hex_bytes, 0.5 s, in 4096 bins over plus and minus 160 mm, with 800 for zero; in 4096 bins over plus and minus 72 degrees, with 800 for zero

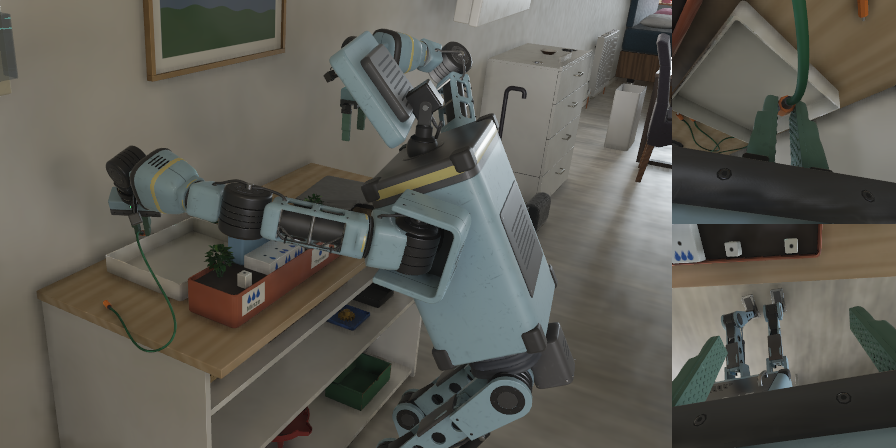R 74 519 1823, 0 100 0, 35 0 94, 110. L -420 700 1523, -1 90 43, -100 0 -2, 12. Base. Camera 905, 2 40 92, 100 -5 0

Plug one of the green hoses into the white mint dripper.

8008008008008008000007775AB6E58C1994A8BFFF800800800
